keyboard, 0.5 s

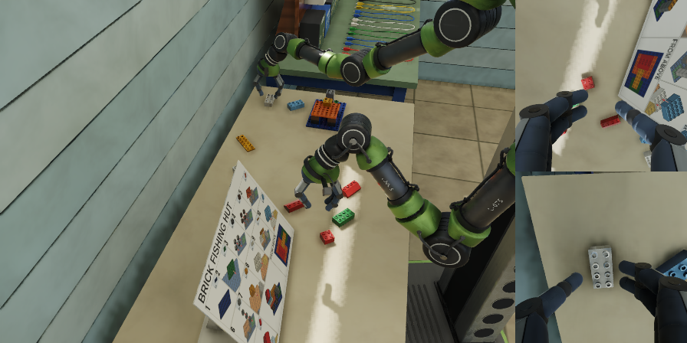R 8 937 1507, 0 100 0, 98 0 -22, 46, tips 0 -32 145, 12 30 146, -12 31 146. L 124 804 753, 1 100 0, -100 1 -1, 35, tips 0 27 145, 12 -25 147, -12 -25 147. Base. Camera 1724, -3 67 74, 100 4 0

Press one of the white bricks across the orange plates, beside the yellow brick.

R> d1 f21 w1 x1
